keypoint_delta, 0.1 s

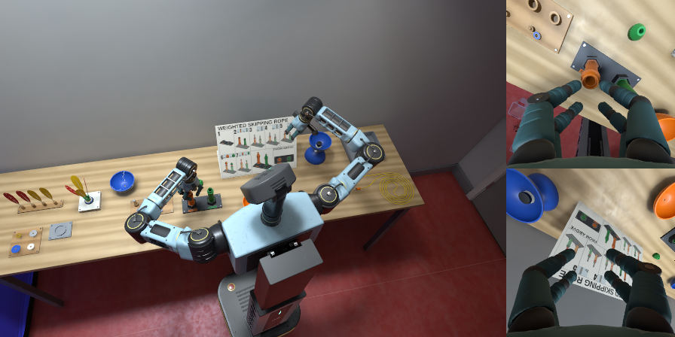R 247 1219 1005, -18 97 18, -69 0 -72, 42, tips 19 -29 131, 19 29 131, -19 29 131, -19 -29 131. L -232 1389 754, -2 100 -3, 75 3 66, 24, tips 19 20 131, 19 -20 131, -19 -20 131, -19 19 131. Base. Camera 1541, 4 84 54, 100 -4 0

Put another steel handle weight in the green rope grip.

R500500500497500497503500503i500500500m500500500r500500500 L489482501504501503498501496t500500500i500500500m500500500r500500500 B500500500
